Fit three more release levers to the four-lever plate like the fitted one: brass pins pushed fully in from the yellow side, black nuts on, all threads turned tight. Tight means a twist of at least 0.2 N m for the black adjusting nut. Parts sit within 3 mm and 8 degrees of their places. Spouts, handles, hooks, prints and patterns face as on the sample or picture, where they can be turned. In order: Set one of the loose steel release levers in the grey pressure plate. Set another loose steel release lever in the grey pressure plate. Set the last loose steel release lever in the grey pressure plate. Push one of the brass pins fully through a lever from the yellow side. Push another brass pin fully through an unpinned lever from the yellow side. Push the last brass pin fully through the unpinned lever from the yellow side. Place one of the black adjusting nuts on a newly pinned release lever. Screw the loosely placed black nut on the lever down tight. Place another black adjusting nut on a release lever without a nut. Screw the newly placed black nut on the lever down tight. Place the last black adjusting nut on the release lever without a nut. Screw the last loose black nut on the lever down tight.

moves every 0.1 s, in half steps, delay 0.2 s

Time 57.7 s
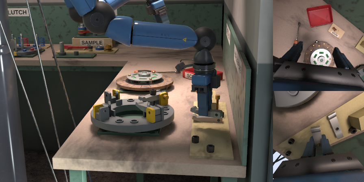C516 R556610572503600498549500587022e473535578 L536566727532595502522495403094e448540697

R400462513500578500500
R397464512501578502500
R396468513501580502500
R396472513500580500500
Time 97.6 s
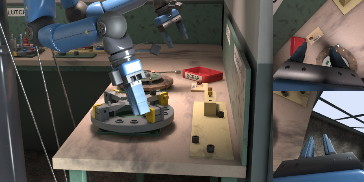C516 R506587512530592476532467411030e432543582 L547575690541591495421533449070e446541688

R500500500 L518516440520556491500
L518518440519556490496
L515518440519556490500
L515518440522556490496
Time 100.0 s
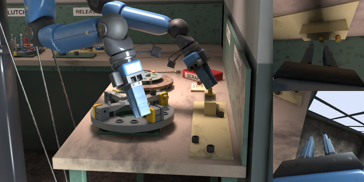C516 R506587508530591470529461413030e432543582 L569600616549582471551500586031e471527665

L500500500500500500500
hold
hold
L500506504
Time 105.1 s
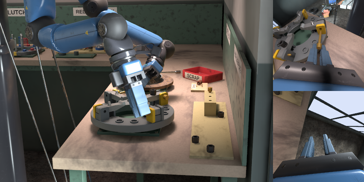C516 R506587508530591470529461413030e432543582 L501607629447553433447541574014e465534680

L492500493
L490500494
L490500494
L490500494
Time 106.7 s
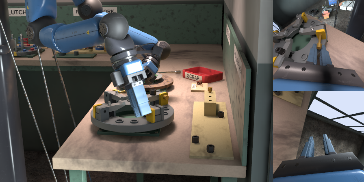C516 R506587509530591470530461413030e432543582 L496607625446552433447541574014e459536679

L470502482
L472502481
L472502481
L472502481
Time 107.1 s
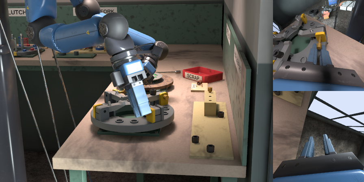C516 R506587509530591470530461413030e432543582 L494607623446552433447541574014e457537679

L470502482
L470502482
L472502481
L472500481
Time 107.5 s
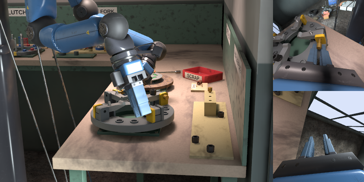C516 R506587509530591470530461413030e432543582 L492607622446552433447541574014e455538679

L472500481
L472502481
L472502481
L472500481
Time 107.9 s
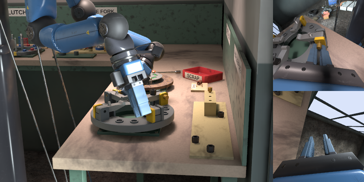C516 R506587509530591470530461413030e432543582 L490607620446552433447541574014e453538679

hold
hold
L480500488
hold
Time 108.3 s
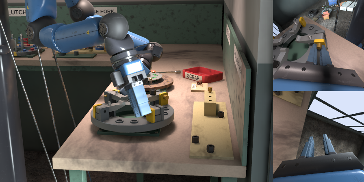C516 R506587509530591470530461413030e432543582 L488607619446552433447541574014e451539679

L481500490
L488500495
L495500498499500503516
L497500499
L497500499
L497500499
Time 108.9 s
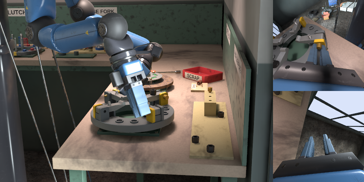C516 R506587508530591470529461413030e432543582 L488607619446551433446540574014e452539679

hold
hold
hold
L500500500
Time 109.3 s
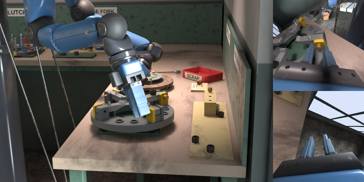C516 R506587508530591470529461413030e432543582 L488607619446551433446540574030e452539678

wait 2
L508492507
L518484513501500497500
L534482513505500488500
L549484515511500478500
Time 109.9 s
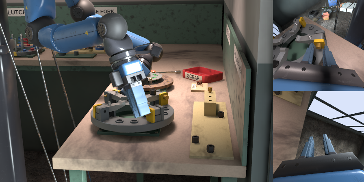C516 R506587508530591470529461413030e432543582 L488607620446551433446540574030e453538679

L564490513518500466500
L574496511524498456500
L579498508526498452500
L583498508527498449500
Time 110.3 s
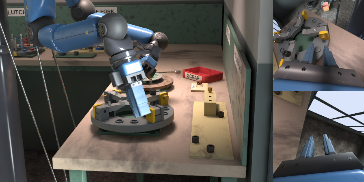C516 R506587508530591470529461413030e432543582 L499603623455564438453542578030e453539679

L588498507528498446500
L586498508527498449500
L588496507527498449500
L588496507526500447500
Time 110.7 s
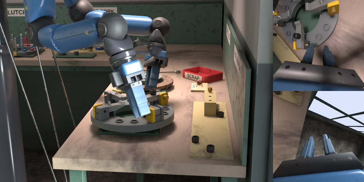C516 R506587508530591470529461413030e432543582 L518603625486588454468540586030e451539678

L586494508526500447500
L586494508529498448500
L586494508529498448500
L586492508526498447500
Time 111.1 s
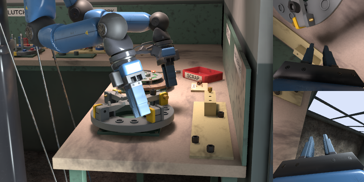C516 R506587508530591470529461413030e432543582 L537602628522594474481531593030e451539675

L586492508526498447500
L583492508527498449500
L575494505526498455500
L564496505521498459500
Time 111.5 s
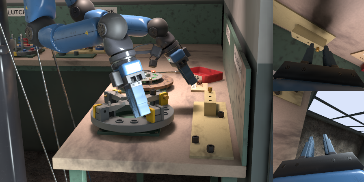C516 R506587508530591470529461413030e432543582 L557600630557582494489515598030e454537671

L545500503515500469500
L528504501510500481500
L513504502506500490500
hold
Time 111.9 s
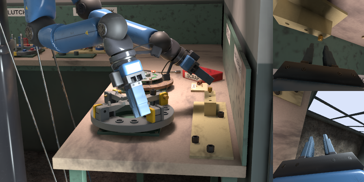C516 R506588508530591470529461413030e432543582 L571599631579561506491502600030e461533665

L498500501
hold
L500502500
L500506500
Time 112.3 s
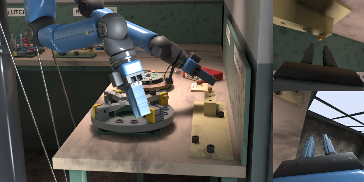C516 R506587508530591470529461413030e432543582 L572599631582557508491500600030e462532664

L501512502
L499518503
L498522501
L498520501
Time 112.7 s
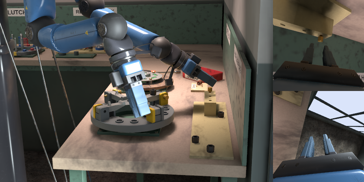C516 R506587508530591470529461413030e432543582 L573601631581557508491500600030e463531663

L500514500
hold
hold
hold
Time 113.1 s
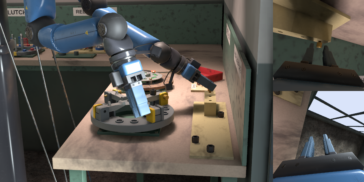C516 R506587508530591470529461413030e432543582 L572605631582557508491500600030e466530662

L500500500498500501470
hold
hold
hold
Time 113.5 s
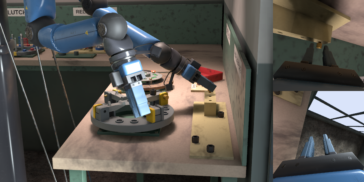C516 R506587508530591470529461413030e432543582 L572605631581558507491500600030e466529662

hold
hold
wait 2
L500490500
L500476500
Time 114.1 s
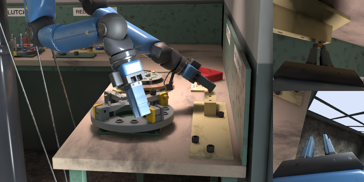C516 R506587508530591470529461413030e432543582 L572605631581558507491500600014e466529662

L500460500502498499500
L498448501
L496436502496496502500
L491430500492490506500
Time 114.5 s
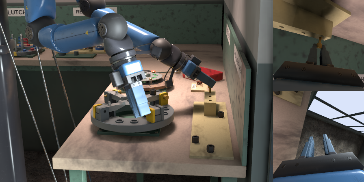C516 R506588508530591470529461413030e432543582 L573601631581558508490500600014e463532664

L474438498486478516500
L452450494479466525500
L428466489475460529500
L415480484472458533500
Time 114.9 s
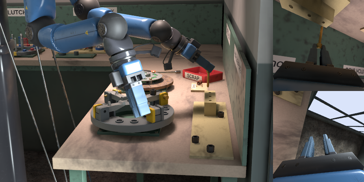C516 R506587508530591470529461413030e432543582 L571588631578561510484504599014e458534666

L409490483472456533500
L406496482472456533500
L406502480472456533500
L406508480473456535500
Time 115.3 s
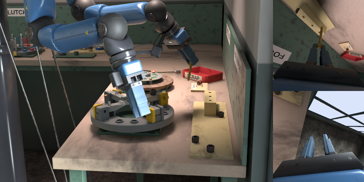C516 R506588508530591470529461413030e432543582 L555581628558580516454516587014e455535665

L406510480473456535500
L406510477472456533500
L405514476472456533500
L405516476472456533500
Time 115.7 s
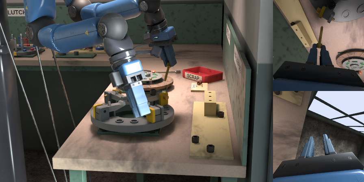C516 R506587508530591470529461413030e432543582 L531582623528595510422516560014e452536665

L407516475473456535500
L409516474473456535500
L411518473472454533500
L411518473470454534500
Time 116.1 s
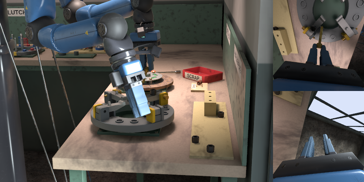C516 R506587508530591470529461413030e432543582 L511585617503600494405505530014e447539669

L412520472470456534500
L414522471472456533500
L416524470473456535500
L418526469473456535500
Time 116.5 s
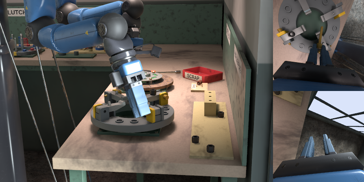C516 R506588508530591470529461413030e432543582 L493588611486595473401486502014e437542677

L420528468472456533500
L422530469470456534500
L428536468470456534500
L437540468474456532500
